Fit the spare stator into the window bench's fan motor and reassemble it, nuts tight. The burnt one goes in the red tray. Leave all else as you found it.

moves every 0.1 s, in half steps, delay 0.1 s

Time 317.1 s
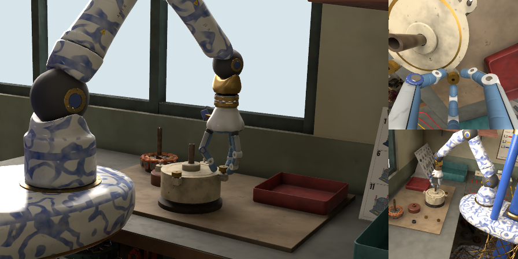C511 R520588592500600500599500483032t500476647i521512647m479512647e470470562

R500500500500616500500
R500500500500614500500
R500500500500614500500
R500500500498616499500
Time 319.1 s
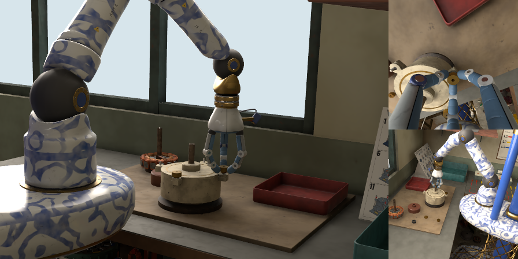C511 R521588592500600500515500401020t500482646i515509646m484509646e465472569

R498498499500386500500t500511495i488491493m514492493
R500498500500384500500t500512494i486491492m515492492
R500498500500386500500t500513494i485490491m516492492
R500498500500384500500
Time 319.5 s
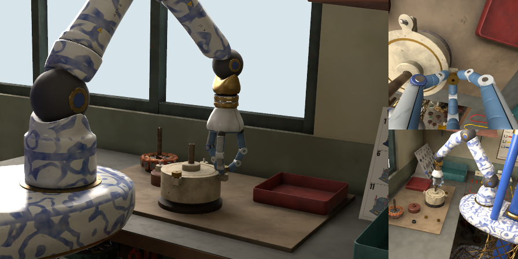C511 R520588592500600500583500444019t500483646i515509646m485508646e469470563

R500498500500384500500
R500498500499384502500
R500498500499384502500
R501498498502386501500
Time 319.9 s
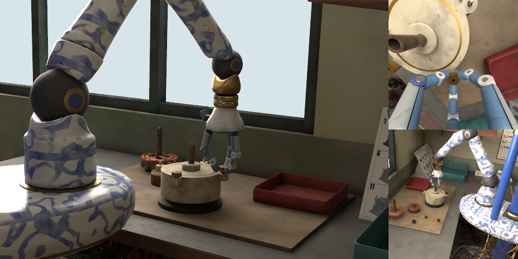C511 R520588592500600499597500526019t500483646i515509646m485509646e473470558

R498498499502384501500
R500498500500384500500
R500498500500384500500
R500498500500384500500
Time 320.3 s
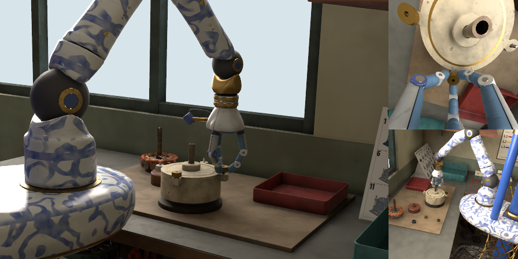C511 R520588592500600500545500589019t500483646i515509646m485509646e477470553

R498498499500384500500
R498498499500384500500
R500500500500384500500
R500498500500386500500
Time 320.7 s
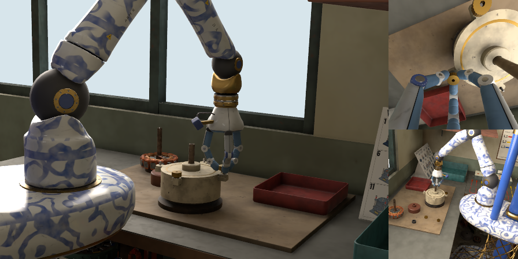C511 R520588592500600500463500593019t500483646i515508646m485509646e480470548

R500496500500386500500i485490491m515490491
R498496499500386500500
R500496500500386500500
R500496500500384500500
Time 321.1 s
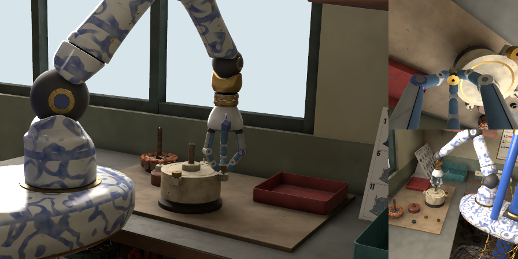C511 R520587592500600500406500534019t500483646i515508646m485509646e485471543

R500496500500388500500
R500496500500424500500
R500498500500466500500m514489492
Rt500511495i486492493m512490493
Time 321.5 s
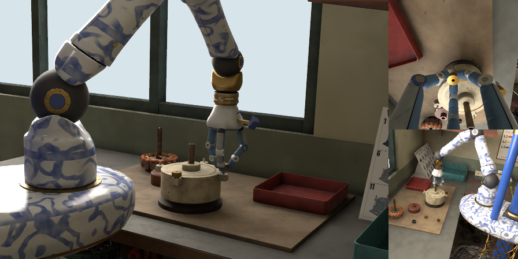C511 R520587592500600500405500469019t500483646i515508646m485509646e487473539

Rt500509496i489494495m509492495
Ri490493495
R502492496500504500500m510493495
R503482495500508500500i489492494
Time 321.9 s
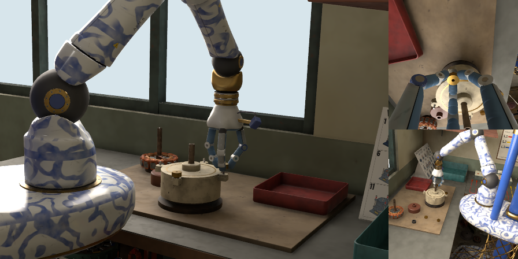C511 R520587592500600500405500469019t500482646i515509646m485508646e487473539

R509484484500534500500
R518496471500564500500t500510496m511492494
R530508457500588500500t500511495i488491493m512492493
R537518445500600500500t500512494i486491492m514491492
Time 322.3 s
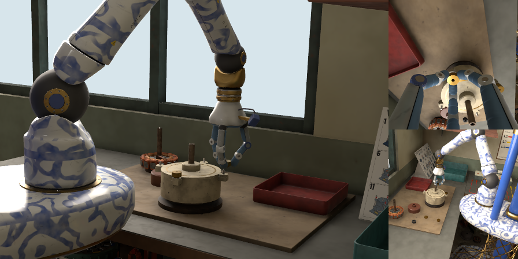C511 R523585588500600500400500501019t500482646i515508646m485508646e485471538

R543528435500604500500t500513493i485490491m515490491
R548534430500606500500m514490492
R549538429498606499500t500513494
R549540429498606499500
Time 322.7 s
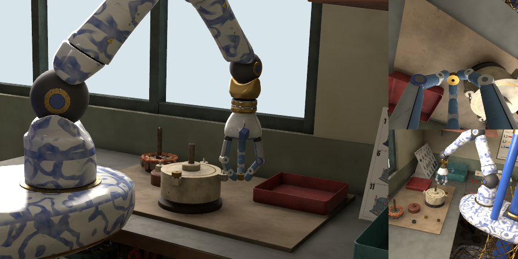C511 R532591574500600501429499570019t500482646i515508646m485508646e487473537

R549542429500606500500
R549546429500606500500
R546546434498604499500
R540546440498604499500
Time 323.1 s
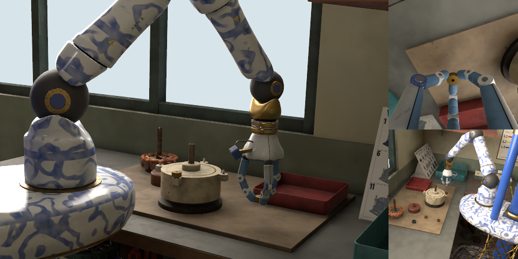C511 R542600559499600500499500600019t500482646i515508646m485508646e494478538

R530542455498582499500
R521542470500554500500
R510538485501526498500
R504530493
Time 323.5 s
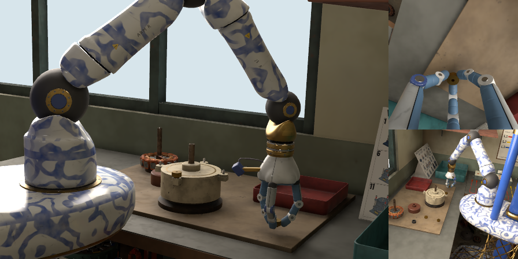C511 R548610551499600500550500587019t500482646i515508646m485508646e500484539

R500516500498502499500
R499506502i484492491m516491491
hold
hold
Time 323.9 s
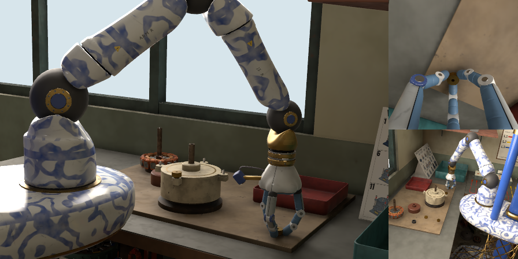C511 R548612550500600499552500585018t500482646i515508646m485508646e500485540

R498504499t500508497i490495495m510494495
R500500500502500501500t500501499i498499499m502499499
Rt500499500i501500500m499500500
R499500502500502500500t500498500i501500500m499501500
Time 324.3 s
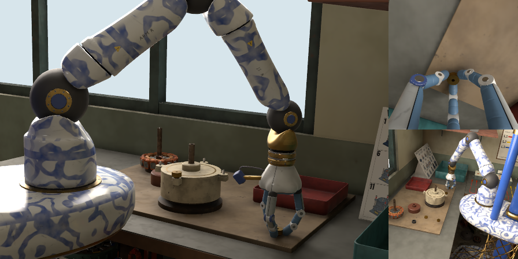C511 R549612550500600500552500585021t500481646i516509646m484509646e500485539

R497496501t500498500i502501500m498501500
R498490499500504500500t500498500i502501500m498501500
R500476500500510500500t500495500i505503500m495503500
R496464503500520500500
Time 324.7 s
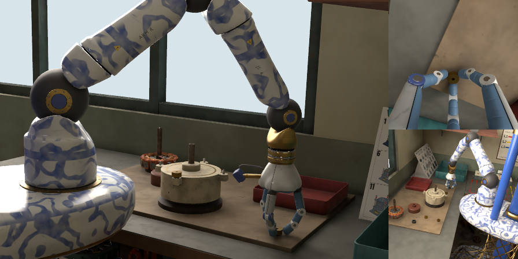C511 R548610550500600500556500583027t500478646i519510646m482510646e499484539

R481460510500546500500
R462460520500570500500
R444458531500586500500
R431458537500590500500
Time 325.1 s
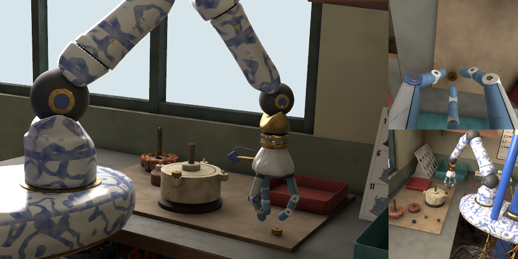C511 R541601554500600500587500550034t500475646i522512646m478512646e490476545

R420458541500590500500
R417458543499590502500i500501500
R416460545501592503500
R415462547500592500500
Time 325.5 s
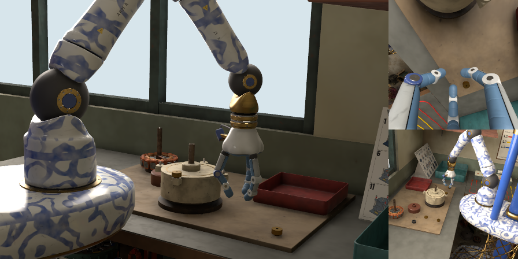C511 R524592563500600500599500485034t500475646i522513646m478512646e473467551

R411464545500592500500
R413466546499590502500
R414470544501592503500
R417474543500590500500
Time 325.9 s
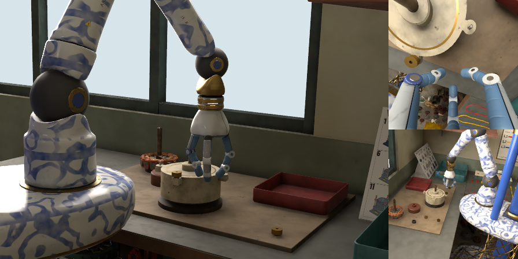C511 R506585573500600500569500427035t500475646i522513646m478512646e457461552

R426478539500588500500
R440486533500578500500
R457498524501552503500
R472508514501526503500
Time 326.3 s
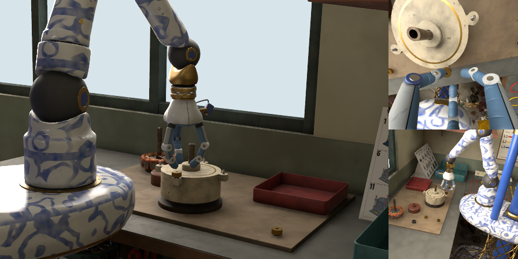C511 R493582580500600500522500402035t500475646i522513646m478512646e448459551

R487506507
R496502503500502500500
hold
hold
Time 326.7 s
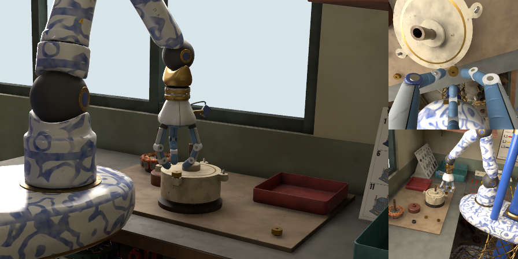C511 R491583580500600500518500402035t500475646i522513646m478512646e447459551

R502508501
R504516500
R504520500
R502522501
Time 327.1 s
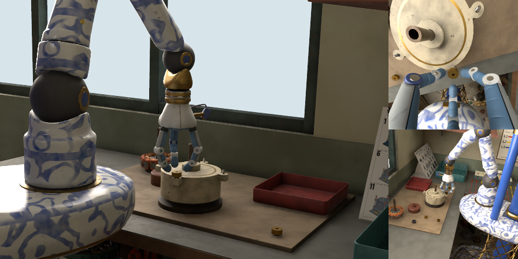C511 R492586581500600500518500402035t500475646i522513646m478512646e449460554

R500520500
R500516500
hold
R500502500
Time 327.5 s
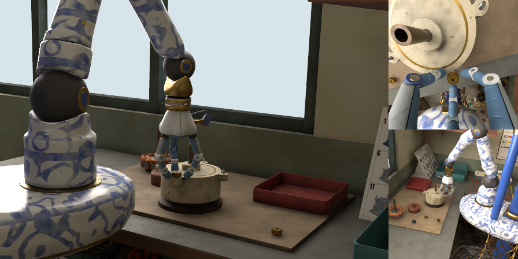C511 R492589581500600500518500402034t500475646i522513646m478512646e450461557

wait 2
Rt500504500i496498500m504498500
R500500500500498500500
R500500500500496500500t500504500i496497500
R500500500500494500500t500504500i496497500m504498500
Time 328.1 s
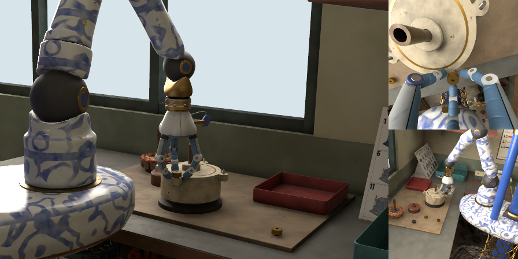C511 R492589581500600500519500402028t500478646i519511646m481511646e450461557

R500500500500492500500t500504500i496497500m504498500
R500500500500486500500t500504500i496498500m504498500
R500500500500476500500t500501500i499499500m501500500
R501500498500464500500t500504498i494496497m507496497
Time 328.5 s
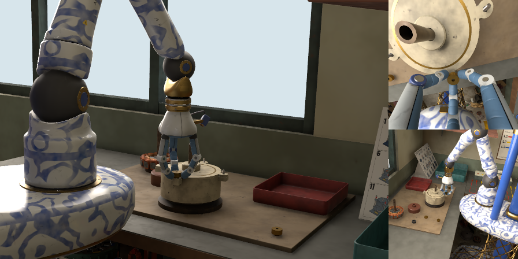C511 R492589581500600500527500404021t500482647i516510647m484509647e451461556

R499500497500446500500t500509496i488492493m513493493
R498500499500426500500t500513494i485490491m517491491
R498500499500404500500m515492491
R498500499499388502500
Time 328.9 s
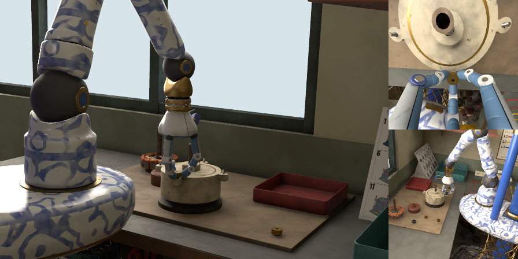C511 R492589581500600500567500425019t500482646i515509646m486509646e453461554

R498500499499380502500
R498500499500378500500m513491492
R498500499500378500500
R498500499500388500500
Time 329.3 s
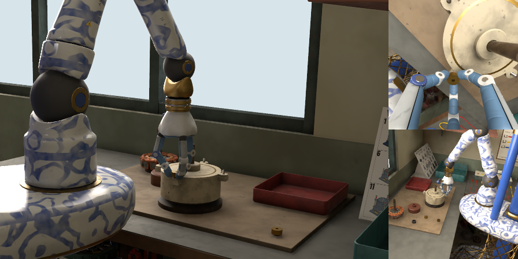C511 R492589581500600500600500502019t500483646i515509646m486509646e456460551

R498500499499426502500
hold
hold
hold
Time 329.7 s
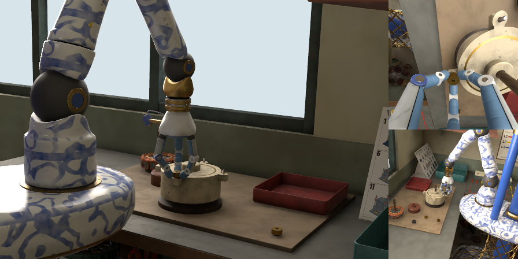C511 R492589581500600500589500545019t500483646i514509646m485509646e457460550

R498500499500500500500t500505497i493495496m508495496
Rt500499500i499500500m501500500
Ri501500500m499500500
R499500497t500499500i501500500m499501500
R500498491500502500500t500498500i502500500m499501500
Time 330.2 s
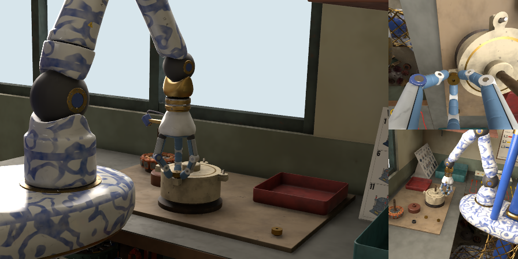C511 R491589581500600500589500545022t500481646i516511646m483511647e457460550

R499496486t500497500i502501500m498501500
R487496482t500494501i505502500m495502500
R476498478i504501499m495502500
R474500468t500496500i502498498
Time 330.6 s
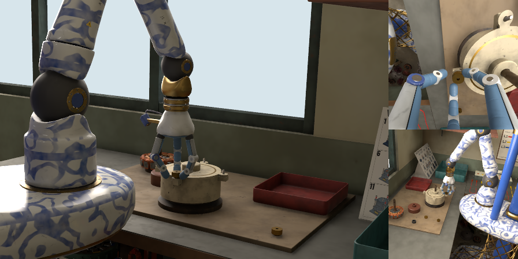C511 R489589577500600500589500545036t500476647i526517648m480512646e455459547

R484500459i498496498
R510498457i496497498
R533498466i495498498
R542500494
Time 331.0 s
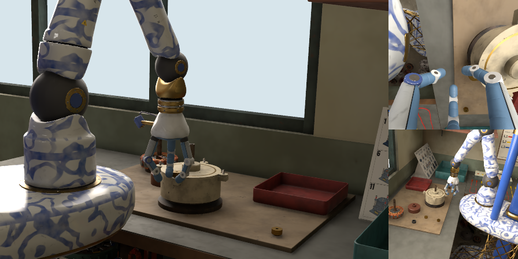C511 R489589569500600500589500545036t500474646i525508645m478513647e454458544

R540502522i496502500
R526502540i500504502
R506502542i504508504
R487502536i508508505
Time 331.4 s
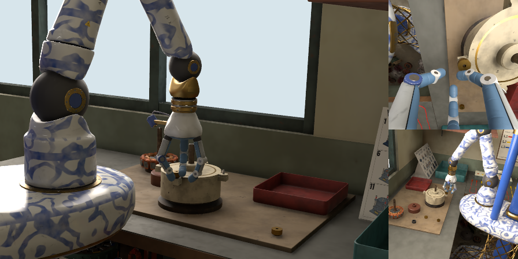C511 R495589575500600500590500545030t500474646i513511643m478513647e457460547

R474502527i511506505
R465500510i511504504
R464500491
R472500473i503497501
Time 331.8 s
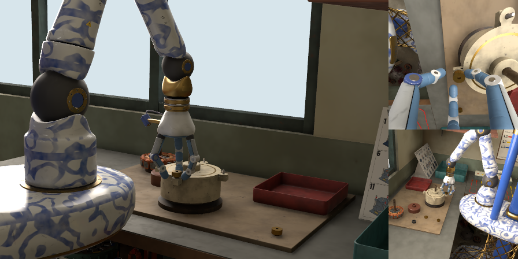C511 R489589577500600500590500545041t500474646i526521648m478513647e454459547

R483500461i500494500
R508500456i496491498
R534500464i493493497
R545500493i493496498
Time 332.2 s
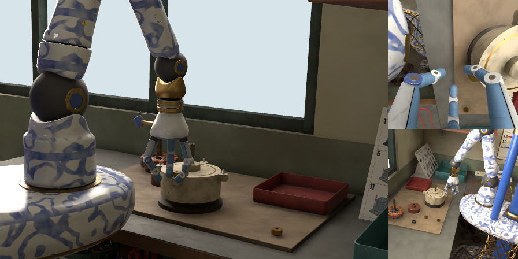C511 R489589569500600500589500545038t500474646i528509647m478513647e454458544

R542500523i493501499
R525502541i497505501
R507502545i504506503
R487502536i509508504
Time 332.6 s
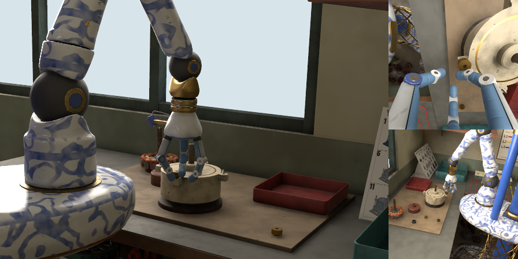C511 R495588575500600500590500545028t500474646i511509643m478513647e457460547

R474502527i513506505
R465502510i513504504
R463500493i512498502
R469500474i506495500
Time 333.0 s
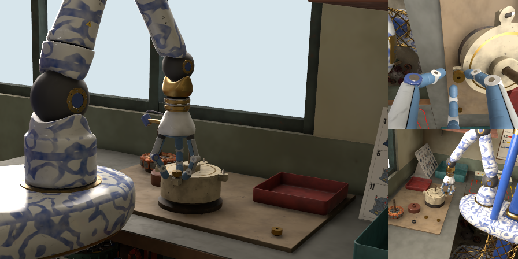C511 R489589577500600500590500544040t500474646i527519648m478513647e455459547

R481500460i501494499
R509500459i497495499
R533498466i496497499
R544500495i494499499
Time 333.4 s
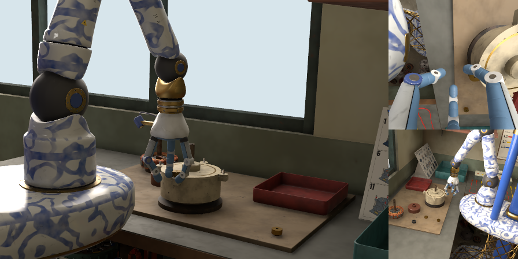C511 R489589569500600500589500545039t500474646i530508647m478513647e454458544

R543500521i492504499
R528502541i496509501
R509502546i503512504
R488502539i509510505
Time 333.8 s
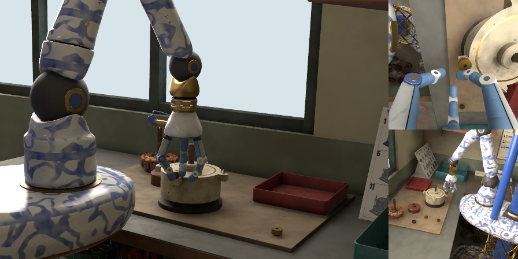C511 R495588575500600500590500545030t500474646i514511644m478513647e457460547

R473502528i511506504
R466500508i508503502
R465500492i505500501
R472500473i502498500
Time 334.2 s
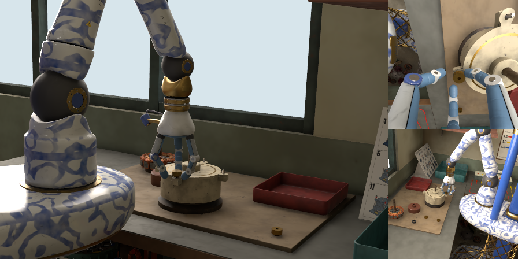C511 R489589577500600500590500545041t500474646i526520648m478513647e454459547

R483500461i499495499
R508498456i496493498
R534498464i492494498
R545500493i491497498
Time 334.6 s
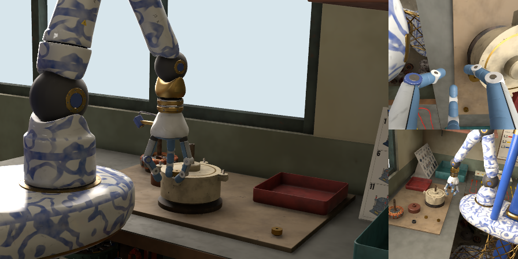C511 R489588569500600500589500545038t500474646i528509647m478513647e454458543

R543500521i494500499
R528502541i499504501
R508502543i504507503
R486502538i508509505
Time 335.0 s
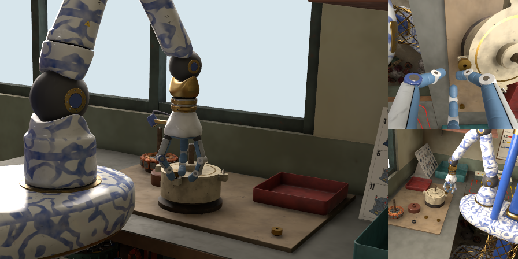C511 R495588575500600500590500544028t500474646i512509642m478513647e457460547

R475502529i513507505
R480502528i512505504
R491502525i509501502
R500500516i503497500
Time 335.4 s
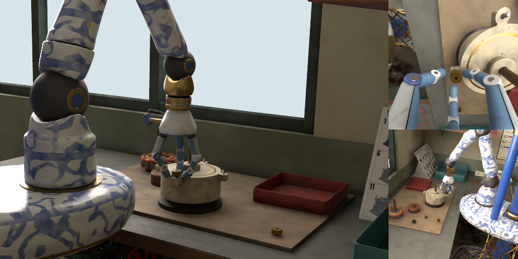C511 R492589580500600500590500544038t500474646i524518648m478513647e456460550

Ri499495499
hold
hold
R499500490
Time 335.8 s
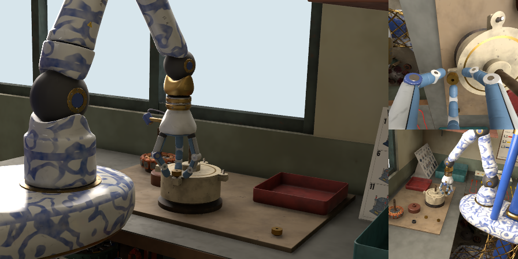C511 R492589581500600500590500545037t500474646i523514647m478513647e456460550

R496498482
R485498478
R476498478
R474500469i498498499
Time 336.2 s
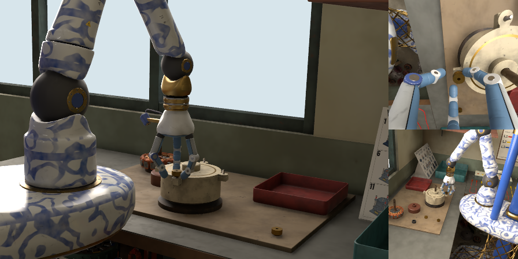C511 R489588577500600500589500545039t500474646i526516648m478513647e454459547

R482500458i496496498
R509500455i493497498
R534500464i495498499
R542500494i496501499
